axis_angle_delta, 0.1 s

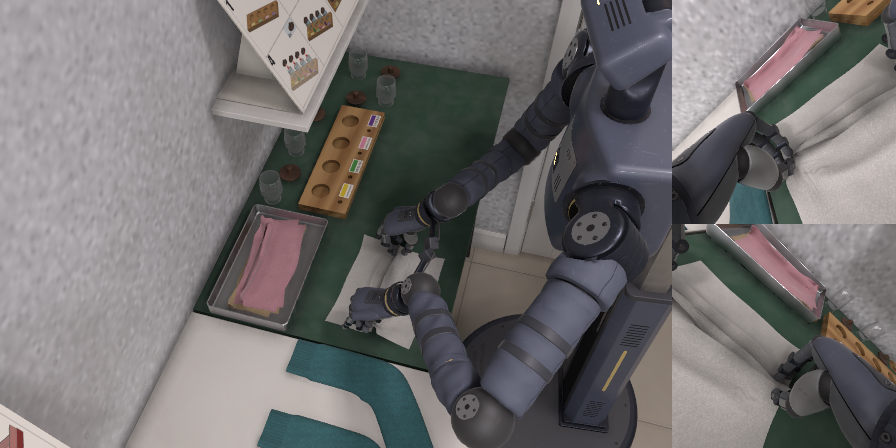R 420 -24 15, 0 -1 -100, 100 -10 0, 14, tips 15 32 124, 21 56 126, 4 68 125, -13 50 121, -28 54 109. L 453 178 33, 2 -1 -100, -98 22 -2, 0, tips 17 -41 122, 21 -57 123, 4 -47 126, -12 -47 121, -27 -89 109. Base. Camera 320 950 1372, 15 -60 -79, -98 -18 -5

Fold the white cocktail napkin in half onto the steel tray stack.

right position: -0.1 0.0 -0.3; rotation: -0.43 0.90 0.04 0.4; gripper: 0.7; thumb: 0.0 0.5 0.0; index: 0.0 -0.1 0.0; middle: 0.0 -0.5 0.0; ring: 0.0 -0.3 0.0; little: 0.1 -0.4 0.0
left position: 0.0 0.0 0.0; thumb: -0.1 -0.3 -0.1; index: 0.0 0.0 0.0; middle: 0.0 0.4 -0.2; ring: 0.0 0.0 0.0; little: 0.0 -0.1 0.0
base: 0.0 0.0 0.0
